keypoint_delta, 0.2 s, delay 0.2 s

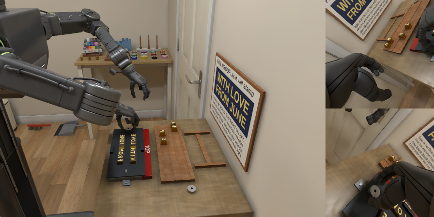R -143 509 806, 4 100 0, 95 -3 32, 36, tips 13 15 105, 20 64 105, 5 64 106, -9 34 55, -18 33 49. L -108 450 965, 0 100 0, -94 0 34, 40, tips 13 -13 105, 20 -66 106, 5 -66 105, -9 -33 55, -18 -32 50. Base. Camera 555, 0 47 88, 100 0 0

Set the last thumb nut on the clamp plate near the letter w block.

R542490447495501498504501501t500500500i500500500m500500500r500500500l500500501 L500500500504500499496500502t500500500i500500500m500500500r500500500l500500500 B500500500
